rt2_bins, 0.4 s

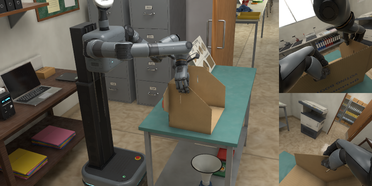R 639 -161 254, 25 1 -97, 1 -100 -1, 1, tips 17 39 124, 24 56 124, 6 56 124, -13 55 121. L 545 15 268, 12 -36 -93, -99 3 -13, 0, tips 17 -33 122, 23 -46 123, 6 -46 123, -13 -48 121. Base. Camera 1084 -1610 937, -41 81 -41, 90 43 -7

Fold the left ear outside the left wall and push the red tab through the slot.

0 120 122 170 134 135 111 203 128 116 128 129 137 128 128 137 128 127 138 128 128 128 128 129 127 129 255 128 128 128 128 128 128 128 128 128 128 128 128 128 128 128
